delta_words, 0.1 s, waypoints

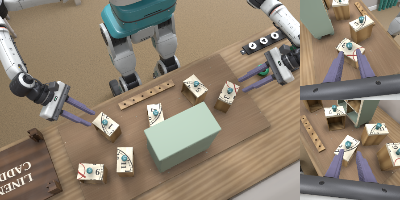R -233 984 380, 68 71 -16, -24 1 -97, 35. L 356 991 519, -72 67 -17, -23 -1 97, 35. Base. Camera 1147, -1 91 42, 100 1 0

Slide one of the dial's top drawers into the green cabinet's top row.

R right 5 down 4 away 4 ccw 3 tipright 1 L near 1 B500500500
